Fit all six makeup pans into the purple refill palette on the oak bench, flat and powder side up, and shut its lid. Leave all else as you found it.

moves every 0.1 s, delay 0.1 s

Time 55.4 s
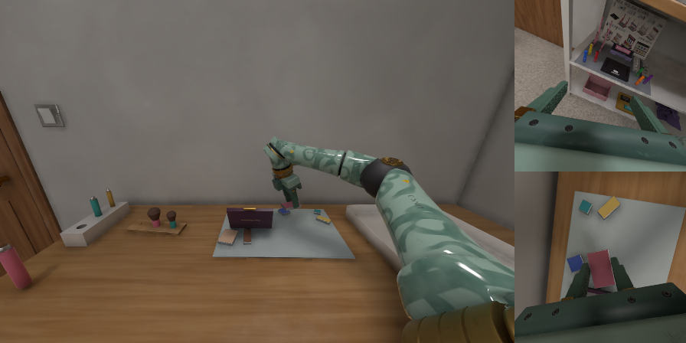C519 R532578395530595512539500408038e570533341 L396630207485548587598493521110e449575109 E454519

R472497512500481500500
R470499510500480501500
R471500507501480501500
R471501506501481501500
R471502504500481500500
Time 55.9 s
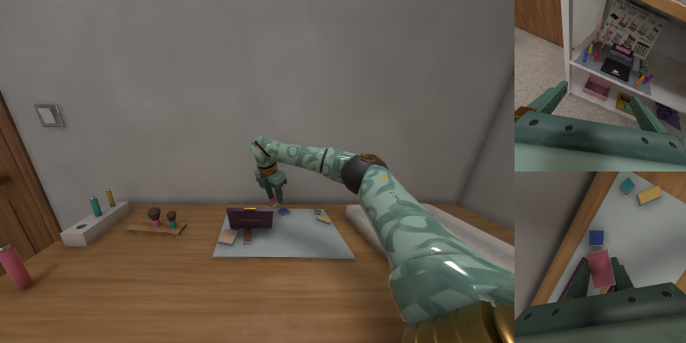C519 R517577401523595522569500428038e560531343 L396630207485548587598493521110e449575109 E454519

R471504502500481500500
R471505500500481500500
R472506498500480501500
R472508497500480501500
R472509496500481501500
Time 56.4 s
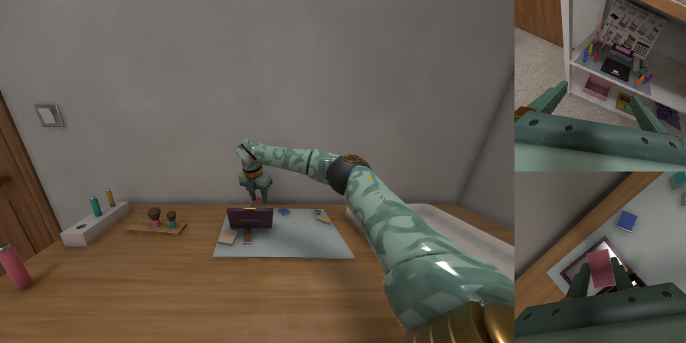C519 R502579402515595529590499456038e552532344 L396630207485548587598493521110e449575109 E454519

R472509495500481500500
R473509494500481500500
R476509495501483500500
R481510496501486501500
R489511497500491501500
